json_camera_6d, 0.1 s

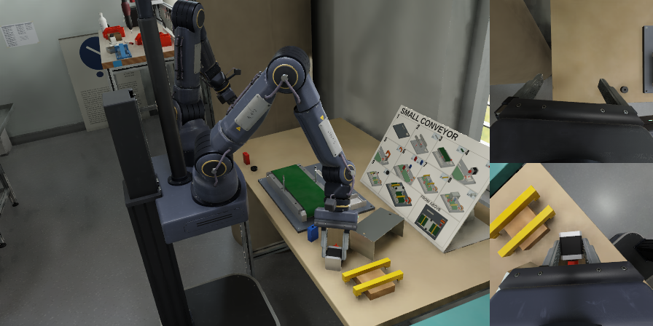R 242 246 1083, -4 100 4, -95 -5 32, 42. L -18 -224 1714, 55 68 49, 23 44 -87, 110. Base. Camera 789, -11 -87 -47
{"right": {"position": [0.242, 0.246, 1.083], "rotation": [-0.321, 0.021, -0.947, -0.946, -0.054, 0.320], "gripper": 0.042}, "left": {"position": [-0.018, -0.224, 1.714], "rotation": [0.803, -0.590, -0.084, 0.232, 0.438, -0.869], "gripper": 0.110}, "base": [0.000, 0.000, 0.000]}

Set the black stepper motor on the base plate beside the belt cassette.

{"right": {"position": [0.241, 0.225, 1.074], "rotation": [-0.298, 0.022, -0.954, -0.954, -0.042, 0.297], "gripper": 0.032}, "left": {"position": [-0.018, -0.224, 1.714], "rotation": [0.802, -0.591, -0.083, 0.232, 0.437, -0.869], "gripper": 0.110}, "base": [0.000, 0.000, 0.000]}
